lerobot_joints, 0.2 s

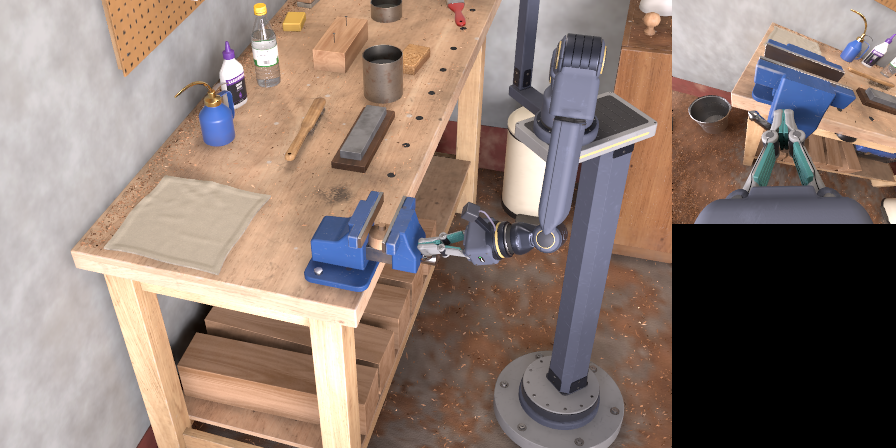R joints -51 52 -3 104 -76 72 133, 537 158 91, 65 -68 -34, -59 -73 33, 0. Camera 1144 1165 1119, -30 -71 -64, -90 43 -6
{"j1.pos": -50.6, "j2.pos": 51.8, "j3.pos": -3.1, "j4.pos": 103.6, "j5.pos": -75.6, "j6.pos": 71.8, "j7.pos": 132.9, "grip.pos": 0}

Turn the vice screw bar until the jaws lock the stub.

{"j1.pos": -50.5, "j2.pos": 60.0, "j3.pos": -3.1, "j4.pos": 93.9, "j5.pos": -75.9, "j6.pos": 71.3, "j7.pos": 132.0, "grip.pos": 0}
